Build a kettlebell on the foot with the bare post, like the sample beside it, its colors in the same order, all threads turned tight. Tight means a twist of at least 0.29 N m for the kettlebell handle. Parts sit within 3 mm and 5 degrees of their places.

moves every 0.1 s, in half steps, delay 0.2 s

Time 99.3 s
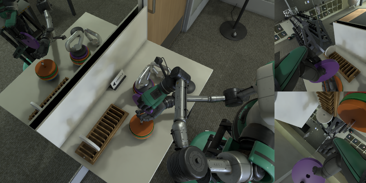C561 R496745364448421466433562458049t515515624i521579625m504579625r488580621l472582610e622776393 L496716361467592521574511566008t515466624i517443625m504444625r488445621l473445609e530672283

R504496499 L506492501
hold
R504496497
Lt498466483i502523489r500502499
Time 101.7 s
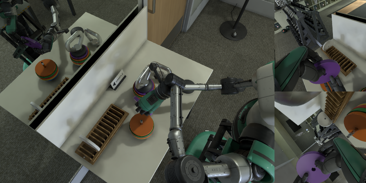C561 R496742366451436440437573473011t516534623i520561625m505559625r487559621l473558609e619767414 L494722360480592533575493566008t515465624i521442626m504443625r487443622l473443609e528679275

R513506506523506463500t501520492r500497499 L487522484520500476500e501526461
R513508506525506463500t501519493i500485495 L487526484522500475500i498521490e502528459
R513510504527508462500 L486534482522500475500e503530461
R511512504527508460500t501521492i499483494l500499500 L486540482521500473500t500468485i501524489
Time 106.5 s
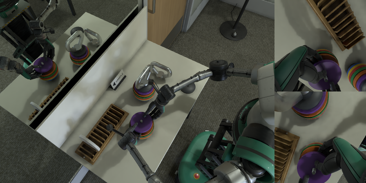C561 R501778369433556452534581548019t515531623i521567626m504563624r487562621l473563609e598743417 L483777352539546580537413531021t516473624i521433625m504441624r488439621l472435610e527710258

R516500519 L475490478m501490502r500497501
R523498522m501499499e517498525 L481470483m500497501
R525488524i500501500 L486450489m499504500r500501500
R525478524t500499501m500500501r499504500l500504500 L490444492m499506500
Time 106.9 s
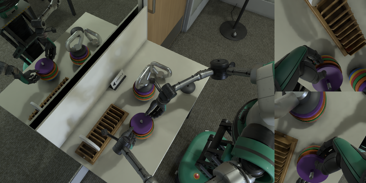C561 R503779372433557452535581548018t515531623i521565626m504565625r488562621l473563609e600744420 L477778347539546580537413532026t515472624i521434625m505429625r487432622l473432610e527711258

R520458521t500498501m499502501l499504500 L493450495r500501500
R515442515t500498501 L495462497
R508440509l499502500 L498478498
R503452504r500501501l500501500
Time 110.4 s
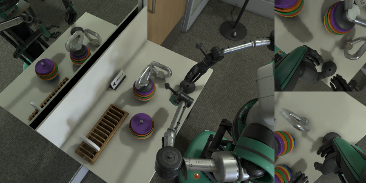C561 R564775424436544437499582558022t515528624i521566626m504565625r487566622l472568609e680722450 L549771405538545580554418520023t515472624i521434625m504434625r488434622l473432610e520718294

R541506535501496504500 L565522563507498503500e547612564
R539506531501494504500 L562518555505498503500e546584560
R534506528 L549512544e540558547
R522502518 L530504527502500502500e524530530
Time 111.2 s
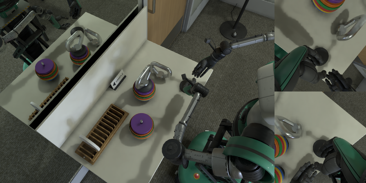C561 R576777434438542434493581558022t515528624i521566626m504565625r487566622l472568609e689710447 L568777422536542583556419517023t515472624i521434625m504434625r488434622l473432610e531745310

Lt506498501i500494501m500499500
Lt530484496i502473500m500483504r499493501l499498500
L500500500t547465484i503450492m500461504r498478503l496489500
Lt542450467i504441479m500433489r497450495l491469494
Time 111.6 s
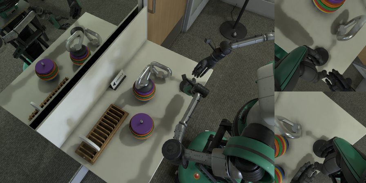C561 R576777434438542434494581558022t515528624i521566626m504565625r487566622l472568609e689710447 L568777422536542583556419517027t527468624i521424626m504429627r487432622l473432610e531745310

Lt515445458i504454473m501433472r496439482l490459485
Lt496459465i503475480m501457474r497449474l492464481
Lt487476481l496477482
Lt492491494i500496496m500496495
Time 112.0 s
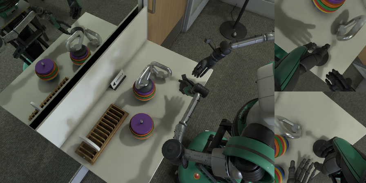C561 R576777434438542434494581558022t515528624i521566626m504565625r487566622l472568609e689710447 L568777422536542583556419517035t566406581i526361601m504351607r483365607l461389596e531745310

Lt494497500i500498498r500498497l500495495
Rt506503501i500506501m500502501 Lt496499500m500499499r500499498l500498498
Rt530517496i501522501m500515503r500507501l500502500
Rt547535483i503551492m500542504r499522503l496513500
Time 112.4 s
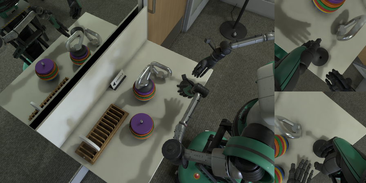C561 R576777434438542434494581558022t515528624i521566626m504565625r487566622l472568609e689710447 L568777422536542583556419517030t557397575i527357597m504347602r482356598l460377585e531745310

Rt542550467i504562478m500568489r497550495l491530495 Ll500501500
Rt515555458i503546475m501562479r496561482l490543484 Ll500501500
Rt490543466i502522483m501537480r496551474l492536481 Ll499498497
Rt488521483m501513490r498527480l497519487 Ll499496495
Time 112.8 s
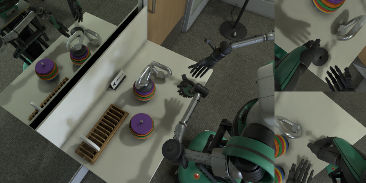C561 R576777434438542434494581558037t571581592i525632608m504634618r484617618l464599604e689710447 L568777422536542583556419517030t555396574i527357597m504346602r482355597l461381590e531745310

Rt491508495i501506493m500509491r499511490l499507493
Rl500504495
R492506491500498502500l499504495 L507506515e514516511
R481516477t499501499 L515516538e536538530
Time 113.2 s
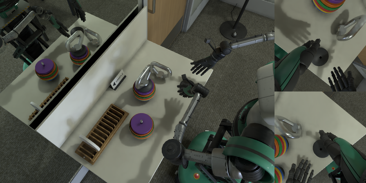C561 R576777434438542434494581558029t557603575i527642598m504652604r482645597l461620589e689710447 L568777422536542583556419517030t555396574i527357597m504346602r482355597l460379588e531745310

R478526472 L520526543e547548534
R483530477 L516530532e543546520
R491528485 L509526515e532538506
R495524493 L503522506e524530497
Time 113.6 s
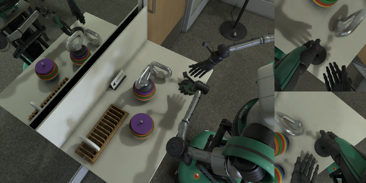C561 R572781430438542433492581558029t556604574i527643597m504653602r482645598l460622585e686716448 L571782429536542583556419517030t555396574i527357597m504346602r482355597l460379588e539753316

R497518496 L500516500e515518495
R500512500 L500512500
R502508500 L500508500
hold
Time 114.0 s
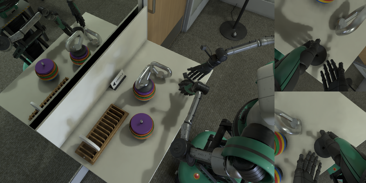C561 R571785428438542433492581558029t556604574i527643597m504653602r482645598l460622585e684718448 L571786430536542583556419517030t555396574i527357597m504346602r482355597l460379588e543757315

R500500500 Ll500501501
L500502500l500498497
hold
Lm499500500
R498500498 L500502502
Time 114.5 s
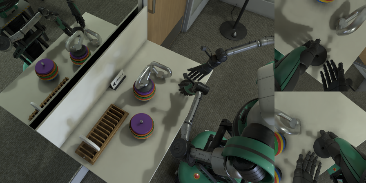C561 R571786428438542434492581558029t556604574i527643597m504653602r482645598l460622585e684719448 L571786430536543583557419517030t555396574i527357597m505347602r482355597l461380588e543758315

R492502491 L506502509m498500500r500500501
R488504482 L512502518
R485504476 L517502525r500501501
R485504474r500497503 L519502527r500503503
R482502471r500497503 L520502529m498503504r500503503
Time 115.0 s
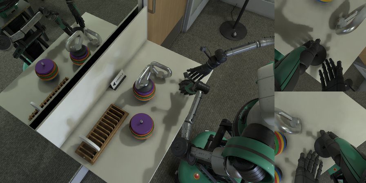C561 R570786426438542434492581559029t556604574i527643597m505654601r483646597l460622585e683721449 L573786432535543583557420518031t555396574i527357597m505345600r482354596l461379588e544757318

R480502471r500496503 L520500531m498504505
R483502473m499496505r500494506 L520500529m498505506r500506507
R485500476m499493510r500495507 L517498523m498508511r501509511
R491494483487498509500m500491512r500493510 L513490514516504489500m498511515r502511515
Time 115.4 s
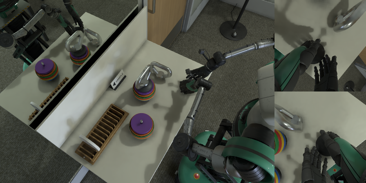C561 R568787423438546436495579561032t556604574i527643597m504660593r482651588l460622585e681724449 L575786436533547582558422521034t555396574i527357597m504338591r481347586l461379588e547757323

R496486491480496512500m500491512r501491512 L509482506522504486500m498513517r502514518e505524471
R501478496475496517500r501490514 L504474501527504483500m499513518r503515520e508534458
R504466497471496520500m500489515r501489515 L504464497533504479500m499515518r503516519
R504454497468498523500m500487517r502487517 L503450493537502479500m500515518r504516519
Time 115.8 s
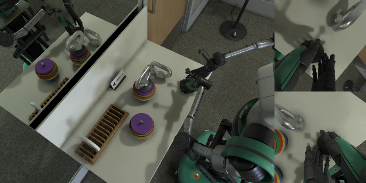C561 R568785424437542434493581558033t556604574i527643597m504662590r481654585l460622585e682722449 L574785435535543583556419518034t555396574i527357597m503338590r480347586l461379588e547760320

R501446496470498522500m500485519r502485519 L502442491535502481500r504516519
R493442487477498517500m500484520r502484521 L504436497528504485500m500516517r505518520
R485440476484496511500m500482521r502482521 L505434503m500517518
R474438462487494509500m499481522r502482521 L502430500m500518518r505518519l500501501
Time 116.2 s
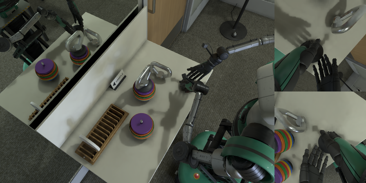C561 R570778427434528430486587547033t556604574i527643597m505662590r481654585l460622585e686715448 L572778432537529588549413508033t555396574i527357597m504341594r480349589l461379588e546762312

R464434448m499479522r502481522 L494426491515502493500m499517518r504517518l499498497e506510491
R453432434485492509500m498478522r502480522 L483426477515500493500m498518518r504518518e521526480
R446436421m498478522r502479521 L477430466m498518519r504519519e530536474
R440442410486492511500m498477522r502479521 L469436457m498519519e521530463
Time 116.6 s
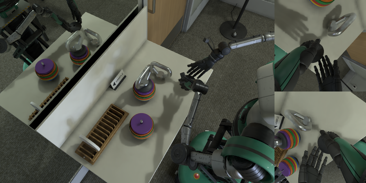C561 R567765425434527430485587547032t556604574i527643597m506658595r482651590l460622585e686714448 L568765428536527589548412507032t555396574i527357597m506342596r482351592l461380589e545762309

R437452404486492511500m497477521r502478521 L467446453517502493500m497520520r504520520e505518452
R434460401484492511500m497478520r502478521 L466456450m497521521r504521520l500498497e493508440
R435468396m497478520r503477521 L467462447m497522521r504522521e491504432
R435472394m497478520r503476521 L467468445m497523522e494504428
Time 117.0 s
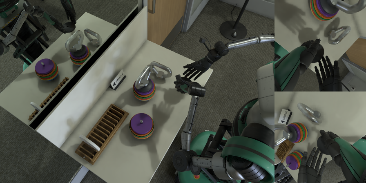C561 R557756413435528429485587548030t556604574i527643597m505655599r482648594l460622585e674725451 L558756415534528590548413509032t555396574i527357597m506343597r482351592l460379588e544764301

R435474392m497477520r503475521e404558498 L467472445m497525523r504523521e499502423
R437478392m497477520r503475522 L467478445r504524522e503502420
R437480392m497477520 L469478447m496527523r504524522e507498419
R436484390r504475522 L471482446519508490500m496527524r504525522
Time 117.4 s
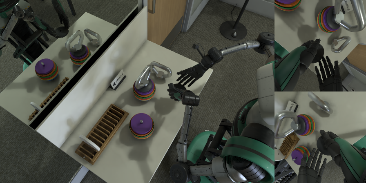C561 R547752398436528429485586548030t556604574i527643597m505654600r482647595l460622585e656735452 L547751400533528590548413509032t555396574i527357597m506344598r482352593l461380588e540762286

R436484390m496476520r504474522 L471482446m496528524r504526522
R438484388480494512500 L471482446r504526522
R440482387480496512500m496476521 L473482446520510490500r505527522
R440482387r504473522e414528453 L474482448m495528523
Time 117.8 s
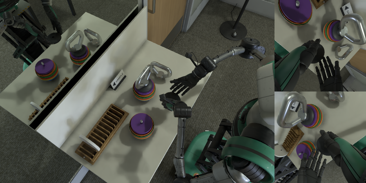C561 R536750383436529429486586549030t556604574i527643597m505654601r482647595l460622585e636741447 L536750385533529590549413510031t555396574i527357597m505345600r482353595l461380588e540757270

R440480387480496514500e417522449 L474482448520510490500m495528523r505527522
R440478389r504472523e421530438 L474480450520510488500m495529523
R442478391r504471523e428548422 L477480454520510488500
R447476396480496512500e438558412 L480480459m496530523
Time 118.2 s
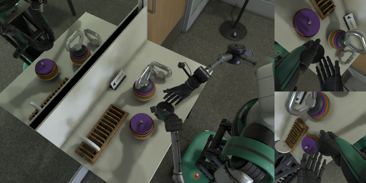C561 R525748367435529430486586549029t556604574i527643597m505654601r482647595l460622585e618742438 L526747369534529589549413510031t555396574i527357597m505345600r482354596l461380588e543751254

R451476402m495477519e448546418 L485480466522510490500
R456476411478496514500e459526437 L491482475522510488500
R462474420 L495482485522510488500r506526520
R468476431m495476519 L501484496
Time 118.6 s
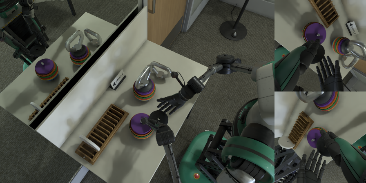C561 R517746354434531431488586550029t556604574i527643597m505654602r482647595l460622585e605746425 L517744355535530589550414509030t555396574i527357597m505346601r481355598l461379588e547746245

R474480440m495476520 L507486505
R482484450m495475520 L517492515r507526520
Lr507525520
R491486463 Lm495529522
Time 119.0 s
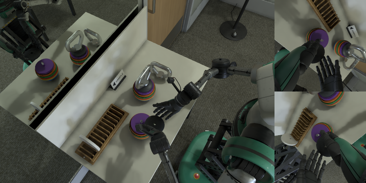C561 R512744348434530431488586550029t556604574i527643597m505654601r482647595l460622585e601745421 L512742349536530589550414509030t555396574i527357597m505346601r481355598l461379588e548745243

hold
R487486466478494514500m494475520 L520496529
R474486470 L509498535524508485500
R459488477480494512500r505471523 L494500542525508483500m495528522r507525520
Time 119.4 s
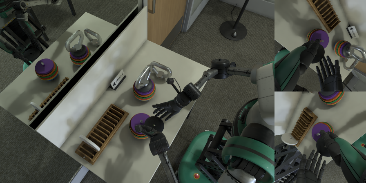C561 R512744347434530432488586550029t556604574i527643597m505654601r482647595l460622585e601745420 L512742348535530589550414509030t555396574i527357597m505346601r481355597l461379588e548745243

R446488482483492509500 L481500550527508483500
R438490485483492509500m495474520 L474502556527508483500r508525520
R435494488482494512500 L472504558527508483500l500501501
R439498487482494512500e490502481 L475504560r508526520l499498497
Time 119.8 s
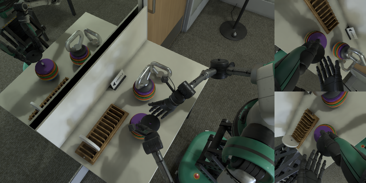C561 R504744351434534432490585552029t556604574i527643597m505654601r482647595l460622585e597742418 L504743352537527589547412507030t555396574i527357597m505346601r482355597l461379588e544745248

R450498483e493504485 L487502558
R461498477m494474521 L498502551
R476500468r505471523 L512502542
R485500462 L523502536
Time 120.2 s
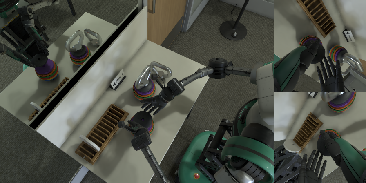C561 R495746356435536433492584554029t556604574i527643597m505653602r482647595l460622585e595739417 L496746357537526589546411506030t555396574i527357597m505346601r482355597l460380588e540746255

R490502457 L527504534l500498497
R492502457 L527504534r509526520
R492502457 L527502536
R490500457 L527502536
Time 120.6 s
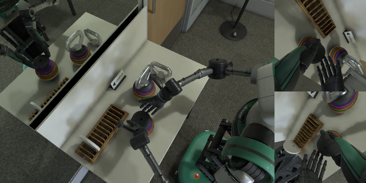C561 R494748356435536433492584554029t556604574i527643597m505654601r482647595l460622585e595739417 L495748357537526589546411507031t555396574i527357597m505346601r482355597l461379588e540747255

R490496457 Lm494529523
hold
hold
R492500457m493473522 L529502535526508487500m494530523
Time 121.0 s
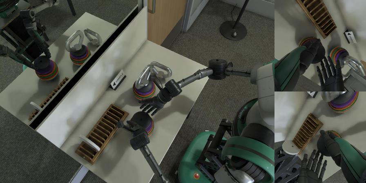C561 R494750356435536434492584554029t556604574i527643597m505654601r482647594l460622585e595740416 L495750357537526589546412507031t555396574i527357597m505345601r482355597l461380588e540748255

R489512455 L530512537
R489520453 L530520537
R489518453 L530520537
R489514453 L530516539
R487516456m492472522 L528518537
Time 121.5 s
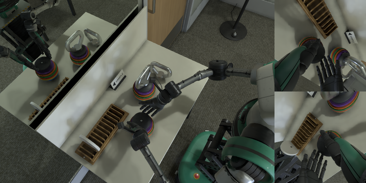C561 R494754356435537434492583555030t556604574i527643597m505655600r483648593l460622585e596742416 L495753358536526589546412507031t555396574i527357597m505345600r482355597l461380588e542749254

R489514465m490472522r501470524 L520516531
R495512476m489472522 L512516522
R502506487m489473520r501471523 L504508511m491528521
R511490494e530526521 L504494501r506524518
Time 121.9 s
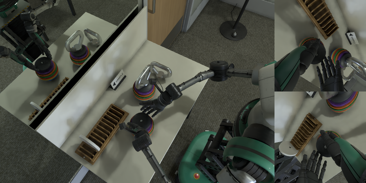C561 R495756356434537435491583556029t556604574i527643597m507653603r484646596l460622585e596743416 L496755357535528589548413508030t555396574i527357597m506347602r485356599l461380588e542749254

R514484499r505475519e528520521 L503490495m492525518
R515480503r506477516e528516519 L500486492m492524516r506519513
R515470505m495485510r506482512e524510518 L497472486m492519513r505516510
R516458509m496489507r506485509 L497460484m493515509r504509506
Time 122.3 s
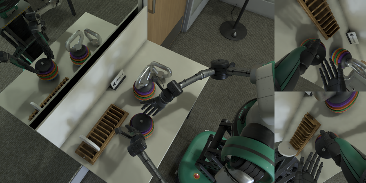C561 R497757360435532431489586551024t556604574i527643597m502643612r480635607l460622585e602746422 L493757354539521590544410502025t555396574i527357597m505356612r484365607l461379588e544750252

R516450511m499497502r502501500 L495450485m496512507r500496498
R514448522m505517487r498520485 L488446482m499486490r497481486
R510450519m506519486r497522483 L489448484m501478483r496480484
R505456515m505514488r497514487 L491456487t500499500m502481484r497487488
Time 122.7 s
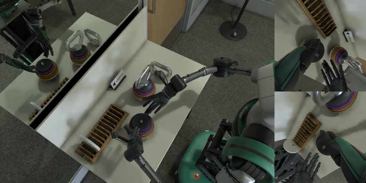C561 R501748362435526429485588546020t556604574i527643597m498634618r486625614l460622585e604745425 L491748350541515590542409496018t555397574i527357597m499370621r486373613l461379588e543748252

R506464509m502507493r498506494 L494466491m506491492r498495494
R505472505m501503496 L497472493m505497496
R503484504r500501499 L499484496
hold
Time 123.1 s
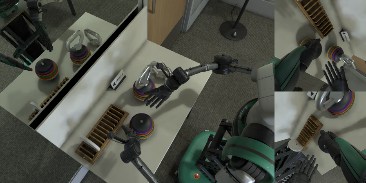C561 R502740365435525428485588545029t556604574i527643597m504653603r482644598l460622585e603742426 L489740347541514590541409495029t556396574i527357597m503347603r483356598l461379588e541745252

Lm500501500l500501501
Lm500501500l499498497
Lm500496495 B500500501
B505503510
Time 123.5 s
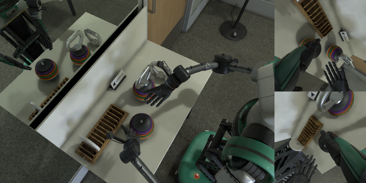C561 R502739366435525428485588545029t556604574i527643597m504653602r482645598l460622585e603742426 L489739347541514590541409495027t555396574i527357597m504351608r483356597l461380589e540745252

B513509527
B523517546
B529522559
Lm500501500 B532524564
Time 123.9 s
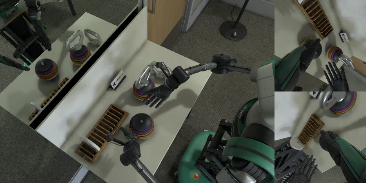C561 R498738360438524425482588544029t556604574i527643597m504653602r482645598l460622585e591742424 L486738341536514592542409497028t555396574i527357597m504350606r483356597l460379588e540745246

Lm500497496 B530522562
Ll500498497 B525519553
B517513538
B508506518
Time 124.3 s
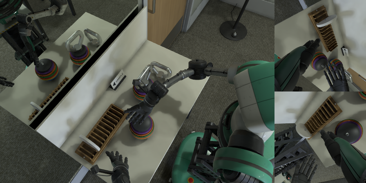C561 R477740334453525416475588540029t556604574i527643597m504653602r482645598l460622585e561742414 L469739313520514597541409504027t555396574i527357597m504351607r483356597l460379588e541745230

hold
hold
Lm500501500
Lm500497496
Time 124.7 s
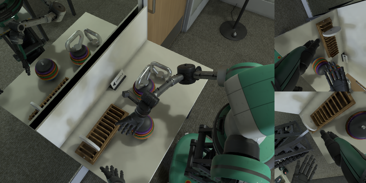C561 R474739326457525413473588539029t556604574i527643597m504653602r482645598l460622585e556742412 L467739305515514598541409506028t555396574i527357597m504350606r483356597l461380589e542745227

hold
hold
hold
hold
